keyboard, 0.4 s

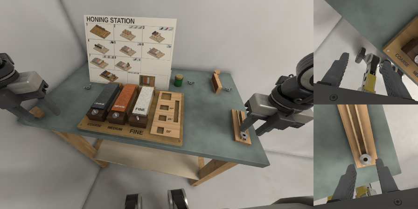R 298 321 181, 0 100 0, 95 0 -32, 35. L -335 271 204, 0 100 0, 94 0 34, 58. Base. Head -5 48. Camera 383, 0 75 67, 100 0 0

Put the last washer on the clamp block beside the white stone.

R> f30
